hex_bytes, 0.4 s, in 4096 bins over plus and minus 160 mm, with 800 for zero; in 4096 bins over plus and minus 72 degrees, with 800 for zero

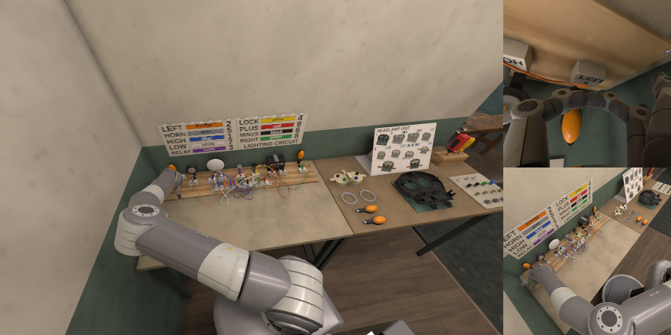R -462 832 708, -34 74 57, -86 0 -51, 0, tips 0 -10 157, 30 105 171, 0 6 157, -30 99 174. Base. Camera 889, 0 71 71, 100 0 0

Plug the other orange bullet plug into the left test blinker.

7B97F17987FC816802FFF80074585480083C7D68008F28898008567DB8008007FF
